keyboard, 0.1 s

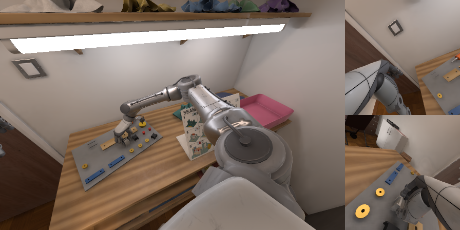R -288 614 456, 0 100 0, -73 -1 -68, 21, tips 16 33 134, 25 70 136, 6 70 136, -11 62 131. L -511 294 225, 0 100 0, 70 0 -72, 104, tips 9 10 133, 25 -112 135, 6 -113 135, -11 -113 131. Base. Head -44 41. Camera 655, 0 66 75, 100 0 0

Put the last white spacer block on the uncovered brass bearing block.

R> r9 w1 x15
